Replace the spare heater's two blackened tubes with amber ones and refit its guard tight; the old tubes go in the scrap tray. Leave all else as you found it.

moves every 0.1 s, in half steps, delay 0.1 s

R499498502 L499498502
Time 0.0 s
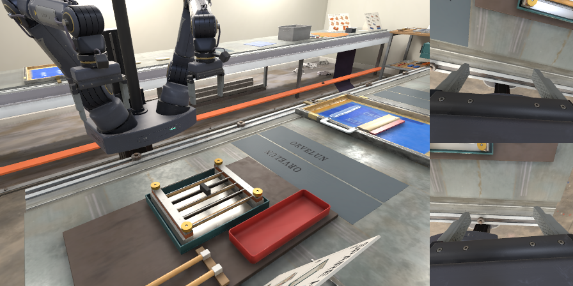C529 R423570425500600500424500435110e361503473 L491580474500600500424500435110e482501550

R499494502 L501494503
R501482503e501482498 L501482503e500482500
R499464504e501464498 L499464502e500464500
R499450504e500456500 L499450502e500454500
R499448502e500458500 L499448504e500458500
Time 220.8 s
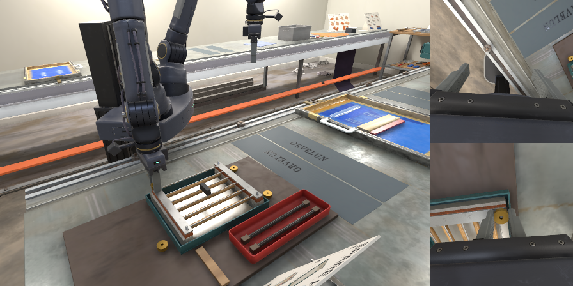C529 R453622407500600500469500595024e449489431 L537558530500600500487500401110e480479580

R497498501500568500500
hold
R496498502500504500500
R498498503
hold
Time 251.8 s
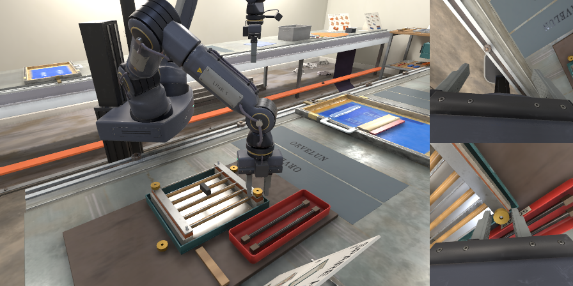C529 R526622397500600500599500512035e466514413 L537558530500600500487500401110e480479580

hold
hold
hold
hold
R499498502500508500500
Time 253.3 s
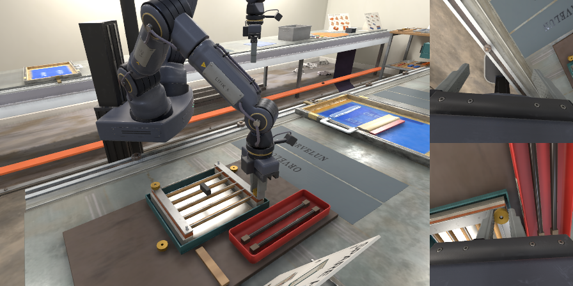C529 R526622397500600500530500404024e472510420 L537558530500600500487500401110e480479580

R499498502500622500500
R499498502500618500500
R499498502501620498500
R499498502501622498500
R499498502501622498500
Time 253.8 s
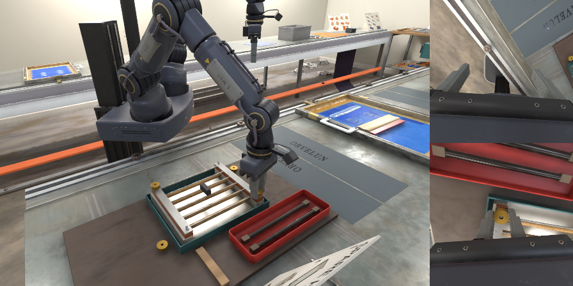C529 R526622397500600500428500431024e478508426 L537558530500600500487500401110e480479580

R499498502501622498500
R499498502500620500500
R499498502500620500500
R499498502501618498500
R499498502501622498500
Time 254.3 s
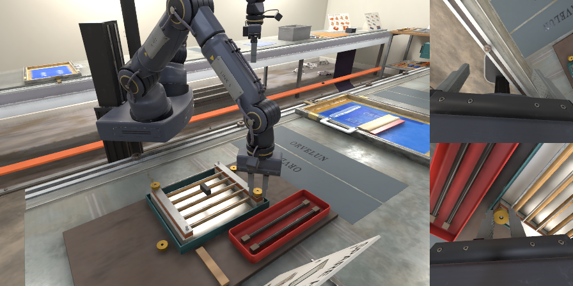C529 R526622397500600500407500536024e485507434 L537558530500600500487500401110e480479580

R499498502500622500500
R499498502500610500500
R499498502500572500500
R499498502500530500500
hold
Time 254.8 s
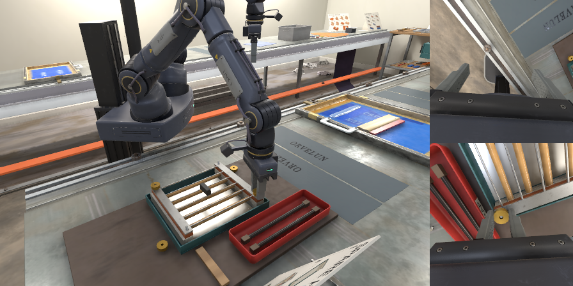C529 R526622397500600500476500597025e491508441 L537558530500600500487500401110e480479580

hold
R497498501500504500518
hold
hold
hold
hold
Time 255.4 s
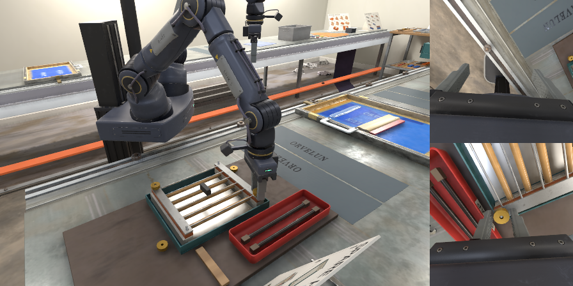C529 R526622397500600500478500597039e491508441 L537558530500600500487500401110e480479580

hold
hold
hold
R498474503
R494450501500496500500
R479436491498470499500
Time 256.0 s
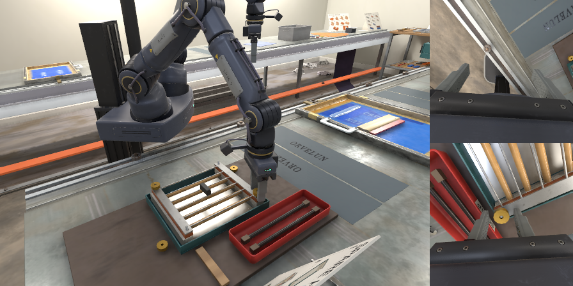C529 R526620397500600500478500598043e491507441 L537558530500600500487500401110e480479580

R462438482500440500500
R448458473500418500500
R440482468500404500500
R435496467499398502500
R435498467499396502497
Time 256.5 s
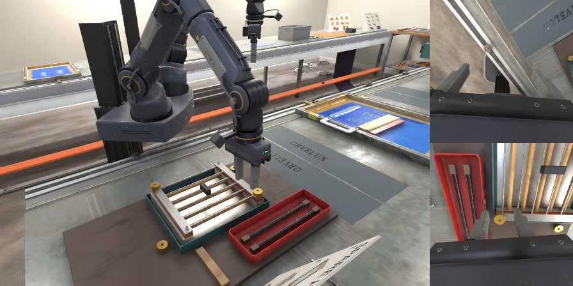C529 R515608392501600500429500570043e477498437 L537558530500600500487500401110e480479580

R437496469500396500500
R437496469500398500500
R434498466500394500500
R437498469500398500500
R437498469500396500500
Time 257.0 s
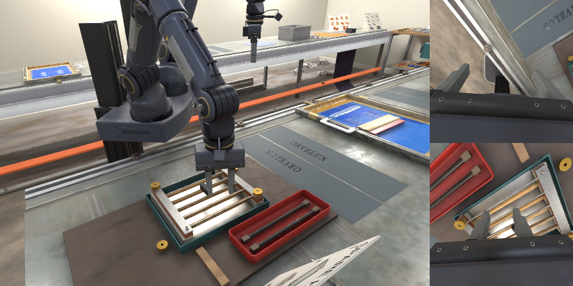C529 R498608382500600500402500481040e463496428 L537558530500600500487500401110e480479580

R436498470500396500500
R435498467500396500500
R435498467500396500500
R435498467498396499500
R435498467498396499500
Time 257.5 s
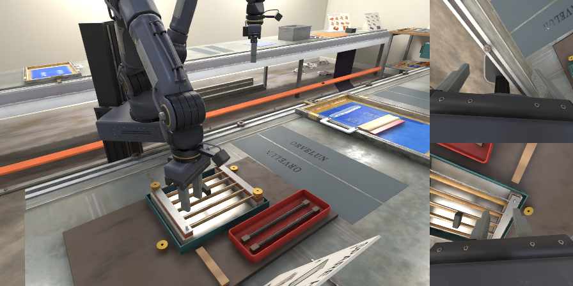C529 R482608373500600501460501408040e451497422 L537558530500600500487500401110e480479580

R435504467500396500500e454512479
R437514469499398502500e457518474
R454540479500426500500
R470560488500452500500
R484558495500476500500
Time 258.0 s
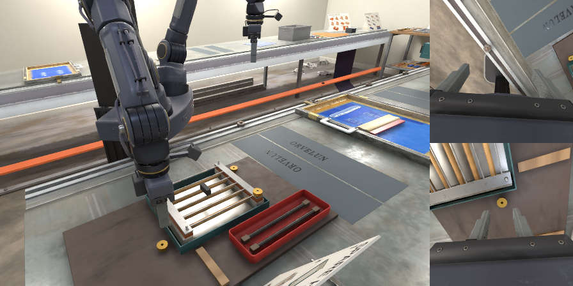C529 R466613365500600501546501411040e440501416 L537558530500600500487500401110e480479580

R496540499
R499518502
hold
hold
hold
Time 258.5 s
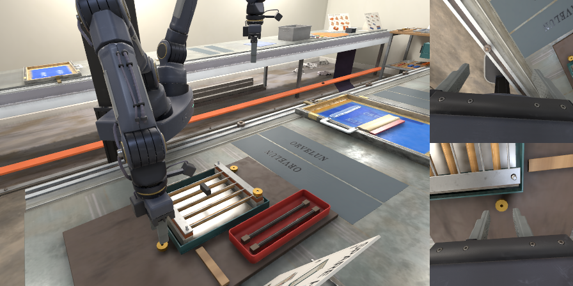C529 R464622364500600501555501416040e440506411 L537558530500600500487500401110e480479580

R498516503498510499500
R501532503498518499500
R501540503500518500500
R499538502500514500500
R499532502500508500500
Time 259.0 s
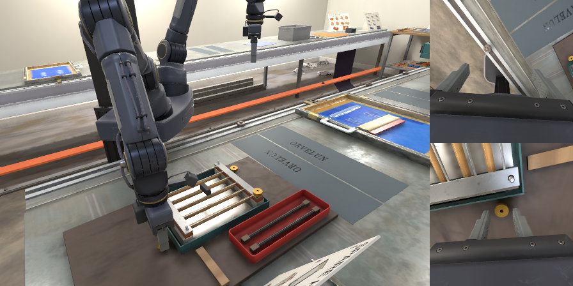C529 R464629364500600501545501411040e442509409 L537558530500600500487500401110e480479580

R499524502
R499514502
R498504503
hold
R499496502500500500461
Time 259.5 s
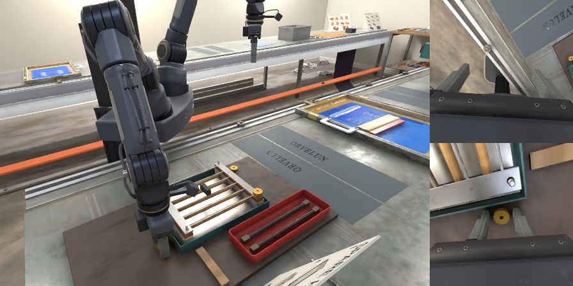C529 R464634364500600501543501410040e443513407 L537558530500600500487500401110e480479580

hold
R499498502
hold
hold
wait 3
R498478503
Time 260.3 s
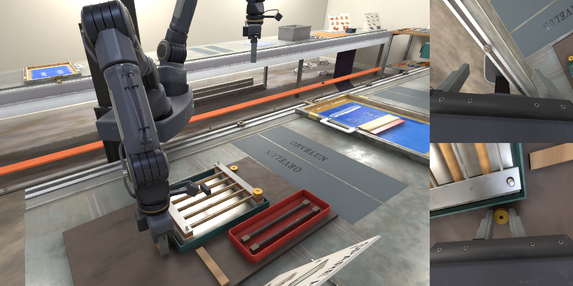C529 R464634364500600501543501410025e443513407 L537558530500600500487500401110e480479580

R498454503
R499430502
R502416501500498500500
R508410503500482500500
R516422508500462500500
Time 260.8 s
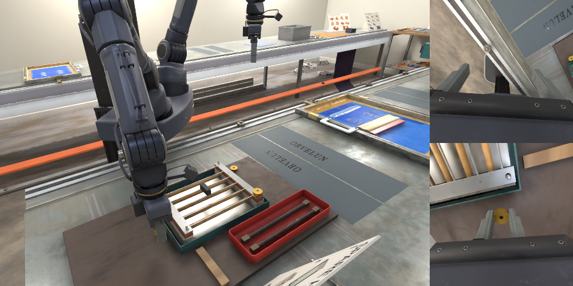C529 R464621364500600500544500410025e441505413 L537558530500600500487500401110e480479580

R528444509500434500500
R538472511500412500500
R544490509500404500500
R543498511498404499500
R538500511498414499500
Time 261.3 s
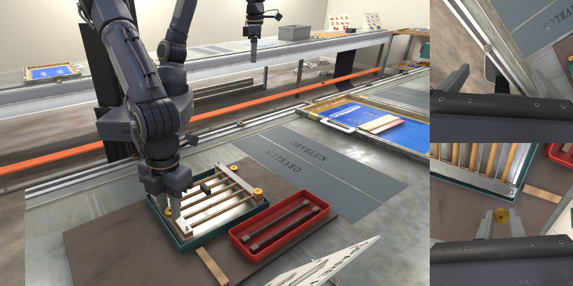C529 R473609366499600500589501454025e440500416 L537558530500600500487500401110e480479580

R530498510498432499500
R518498505500460500500
R505498503500486500500
hold
hold
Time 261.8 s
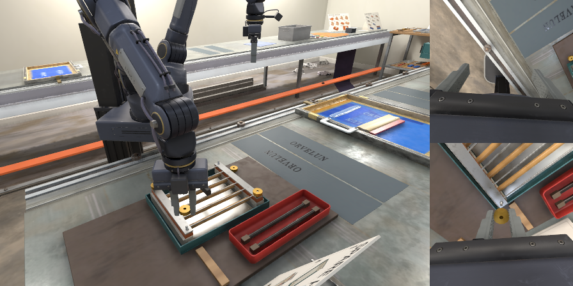C529 R480609367500600500600500503025e440502415 L537558530500600500487500401110e480479580

R499518502500500500500
R499536502
R499542502
R499536502
R499526502
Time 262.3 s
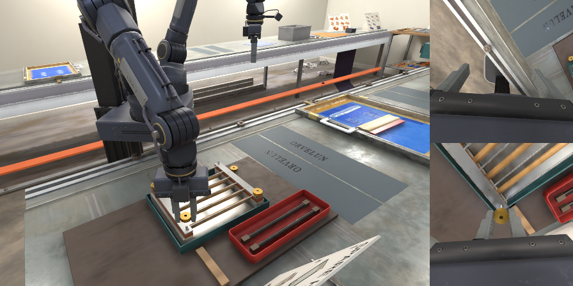C529 R480615367499600500600501503025e441505412 L537558530500600500487500401110e480479580

R498518503
R498514503
R499514502
R499508502
hold
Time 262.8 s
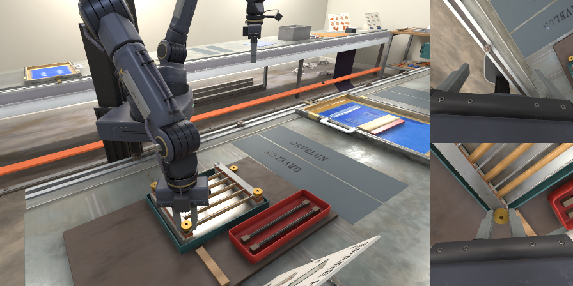C529 R480621367500600500600500503024e442508410 L537558530500600500487500401110e480479580

hold
R499504502501548498500
R499504502501598498500
R499504502500620500500
R499504502498620499500
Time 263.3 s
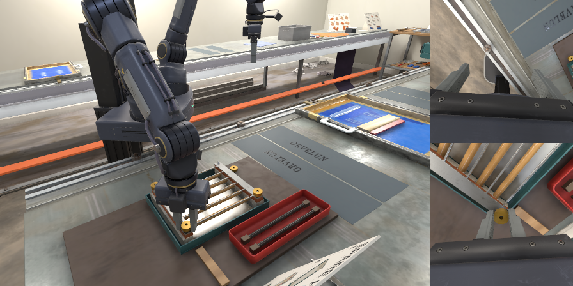C529 R480621367500600500591500459024e446507411 L537558530500600500487500401110e480479580

R499504502498624499500
R499504502500622500500
R499504502500620500500
R499504502498622499500
R499504502498624499500
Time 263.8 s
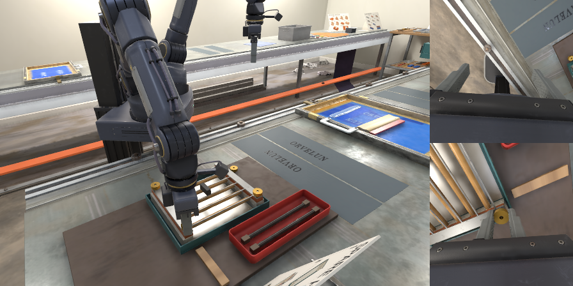C529 R480621367500600500502500400024e454506414 L537558530500600500487500401110e480479580

R499504502500620500500
R499504502500622500500
R499504502498624499500
R499504502498620499500
R499504502498622499500
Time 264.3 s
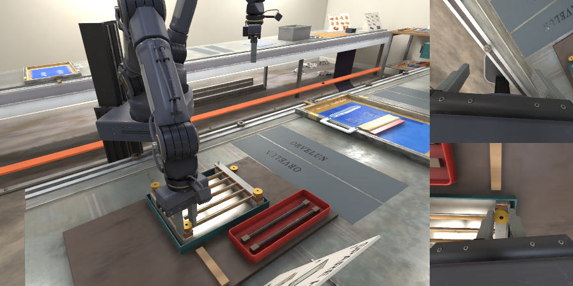C529 R480621367500600500417500444024e460505417 L537558530500600500487500401110e480479580

R499504502500620500500
R499504502501620498500
R499504502498620499500
R499504502498624499500
R499504502498622499500
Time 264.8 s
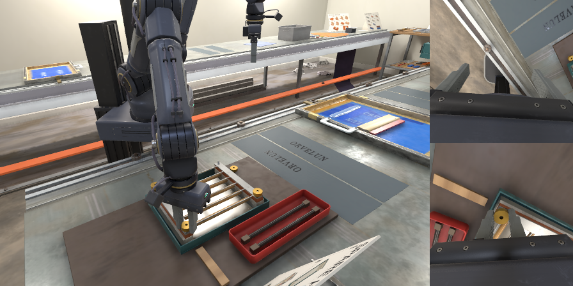C529 R480621367500600500414500550024e469507421 L537558530500600500487500401110e480479580

R499502502498620499500
R499502502498622499500
R499504502498612499511
R499502502498572499500
hold
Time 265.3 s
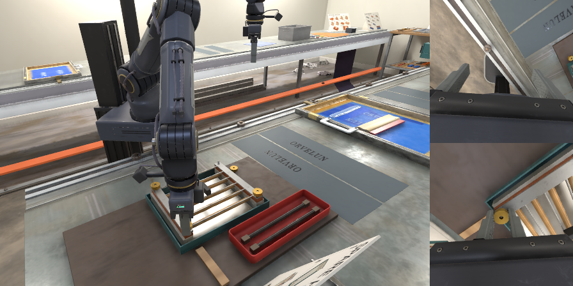C529 R480621367500600500512500599024e479510425 L537558530500600500487500401110e480479580

hold
R499498502500494500500
R498498503500454500500
R497498501500410500500
R497496501500388500500
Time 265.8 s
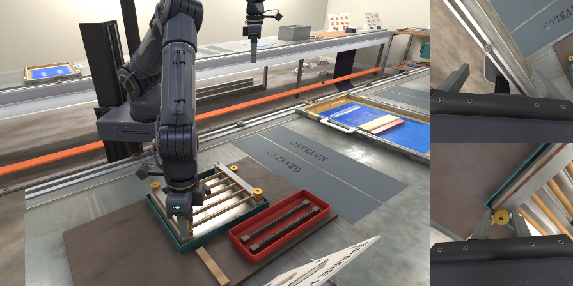C529 R480622367500600500504500600035e478510424 L537558530500600500487500401110e480479580

R499496502500384500500
R498498503500384500500
R499498502500384500500
R499498502500386500500
R499496502500384500500
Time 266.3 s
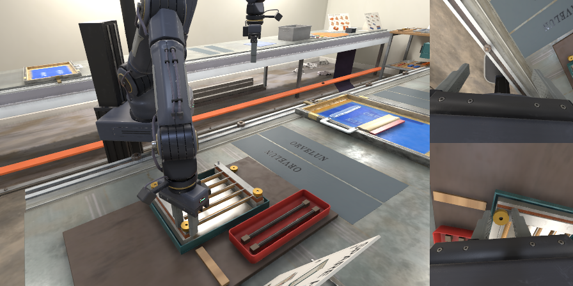C529 R480622367500600500415500552035e469507421 L537558530500600500487500401110e480479580

R498496503500386500500
R499496502500384500500
R499498502500384500500
R498498503500388500500
R498498503500384500500
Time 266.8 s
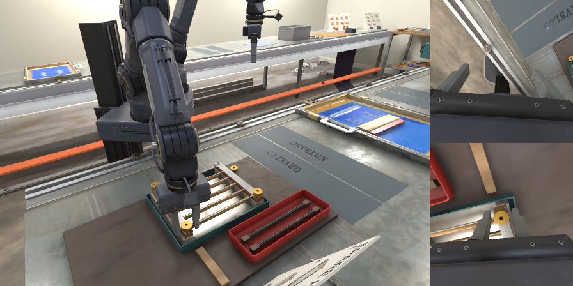C529 R480622367500600500413500451035e461506417 L537558530500600500487500401110e480479580

R499496502500384500500
R497498501500388500500
R497498501500388500500
R499498502500386500500
R499496502500384500500
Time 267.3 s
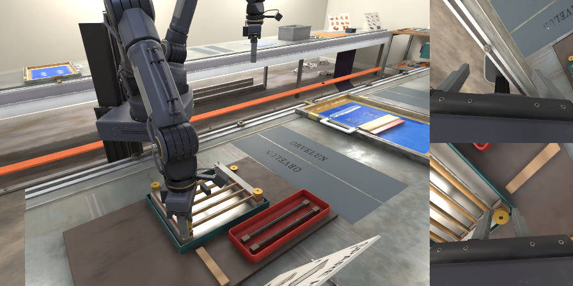C529 R480622367500600500502500400035e453506414 L537558530500600500487500401110e480479580

R498498503498386499500
R498498503498384499500
R499498502500386500500
R499498502499396502465
R499498502500432500500
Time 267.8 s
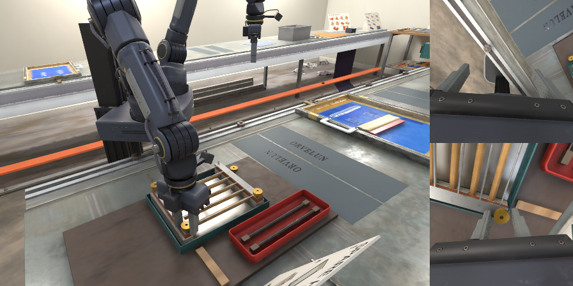C529 R480622367500600500589500454035e445508411 L537558530500600500487500401110e480479580

hold
hold
hold
hold
R498498503498508499500
